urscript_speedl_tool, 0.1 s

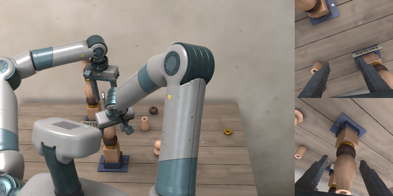R -182 886 1030, -21 87 45, -91 0 -42, 76. L -216 873 1216, 2 100 8, -97 0 26, 68. Base. Camera 1075, -3 58 81, 100 5 0

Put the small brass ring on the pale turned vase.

speedl(in_tool([0.101, -0.193, -0.047, 0.02, -0.06, 0.06]), a=5) # right
rq_move(103) # right
speedl(in_tool([-0.155, -0.111, 0.151, 0.10, -0.43, 0.50]), a=5) # left
rq_move(119) # left
set_base([0.000, 0.000, 0.00])
